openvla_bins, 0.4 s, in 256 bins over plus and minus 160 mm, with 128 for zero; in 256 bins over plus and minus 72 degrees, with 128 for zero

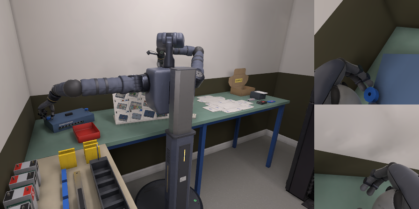R 21 -278 1569, -1 95 31, 8 -31 95, 30, tips 15 24 124, 24 69 125, 6 69 125, -10 40 66, -21 39 60. L -733 88 1219, 0 95 31, 100 0 1, 29, tips 15 -25 125, 24 -69 126, 6 -69 125, -10 -40 65, -22 -40 58. Base. Camera 547, 1 -95 -31

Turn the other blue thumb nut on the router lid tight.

128 128 128 128 128 128 79 128 128 128 128 128 128 128 128 128 128 128 128 128 128 128 128 128 128 128 49 103 76 128 128 128 128 128 128 128 128 128 128 128 128 128 128 129 128 128 128
